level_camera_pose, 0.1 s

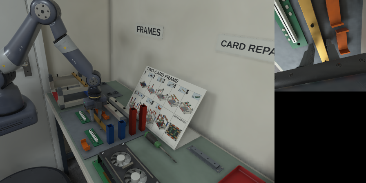R -197 526 803, 0 100 0, 81 0 59, 31. Base. Camera 547, 2 41 91, 100 -5 0
R451631451500600500581500559031 B500500500

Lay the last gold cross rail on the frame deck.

R451632451500600500581500559000
